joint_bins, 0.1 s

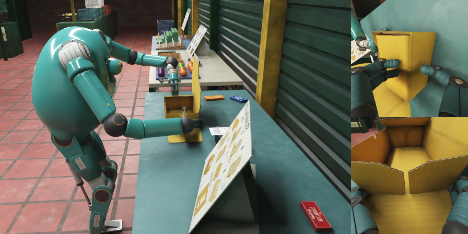R joints 38 40 -29 75 115 -64 1, 485 -102 795, 4 93 -37, 100 -3 3, 126, tips 0 -94 132, 12 87 137, -12 84 139. L joints 47 57 -38 99 103 -61 -61, 463 128 857, 2 -73 -68, 5 68 -73, 38, tips 0 29 129, 12 -26 128, -12 -27 130. Torso joints 463. Base. Camera 348 -1523 1410, 6 92 -37, 100 -7 -1

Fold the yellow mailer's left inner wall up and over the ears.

128 128 128 128 128 128 128 255 128 128 128 128 128 128 128 128 128 137 128 120 132 115 123 144 78 128 127 128 128 129 128 128 129 128 128 128 128 128
